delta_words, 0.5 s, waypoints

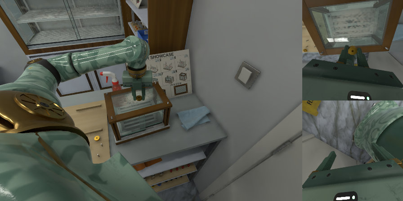R 158 876 -284, 1 100 1, -91 1 42, 110. L -52 406 429, -1 100 -1, 100 1 3, 26. Base. Camera 1517, 0 71 71, 100 0 0

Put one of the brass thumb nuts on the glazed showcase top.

R right 0 L right 10 up 2 away 32 tipaway 1 ccw 45 close 9
